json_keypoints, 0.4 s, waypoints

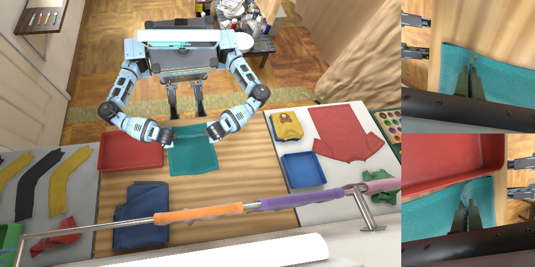R 473 -139 850, -39 1 -92, -92 0 39, 5. L 482 91 854, -39 -1 -92, 92 0 -39, 3. Base. Camera 939 -58 1835, -43 9 -90, 16 99 2
{"right": {"points": [519.7, -139.3, 960.4, 484.3, -138.6, 845.0, 461.7, -138.6, 854.6]}, "left": {"points": [529.2, 92.6, 964.8, 493.0, 91.5, 849.9, 471.7, 91.4, 858.9]}, "base": [0.0, 0.0, 0.000]}

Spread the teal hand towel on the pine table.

{"right": {"points": [487.4, -138.0, 990.6, 458.7, -138.1, 873.6, 439.8, -138.1, 880.0]}, "left": {"points": [501.4, 93.1, 999.4, 471.8, 91.8, 882.7, 452.8, 91.7, 889.2]}}
